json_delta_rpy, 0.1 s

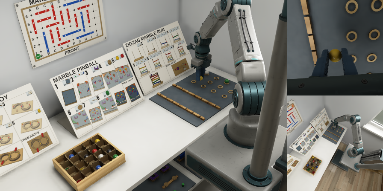R 529 -306 852, 1 1 -100, 1 -100 -1, 23. Base. Camera -375 842 1741, 63 -53 -57, -67 -74 -6

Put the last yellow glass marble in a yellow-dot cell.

{"arm": {"position": {"x": -1.4, "y": 24.5, "z": -0.1}, "grip": 0.00}}
